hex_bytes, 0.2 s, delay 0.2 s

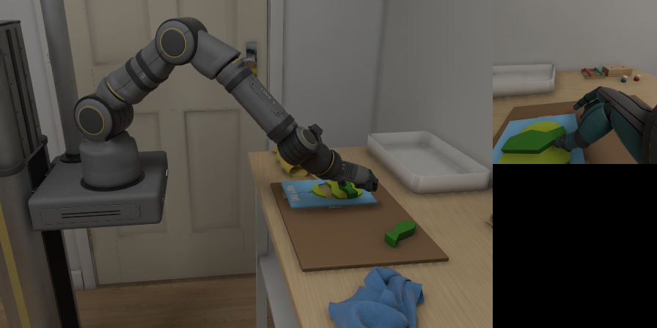R 251 434 934, 28 73 63, 91 0 -41, 37, tips 12 5 105, 12 73 105, 6 36 62. Base. Camera 490, 0 37 93, 100 1 0

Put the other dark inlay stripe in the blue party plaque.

71F9D071D64081B9BE897800800800800800800800800800800800800
